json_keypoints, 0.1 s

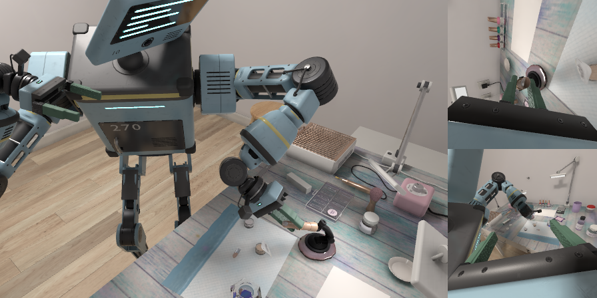R 342 -80 378, 18 95 -26, 98 -18 4, 110. L 502 412 105, 38 73 -57, -44 -40 -80, 23. Camera 1051 170 719, -82 9 -56, 10 100 1
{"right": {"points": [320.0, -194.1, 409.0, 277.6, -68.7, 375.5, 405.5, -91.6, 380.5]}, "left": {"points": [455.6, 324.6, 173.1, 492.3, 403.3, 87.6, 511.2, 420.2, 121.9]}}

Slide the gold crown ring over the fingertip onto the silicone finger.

{"right": {"points": [320.1, -194.0, 409.0, 277.7, -68.6, 375.4, 405.6, -91.5, 380.4]}, "left": {"points": [455.1, 329.6, 171.0, 493.1, 409.5, 87.9, 509.4, 424.1, 117.5]}}
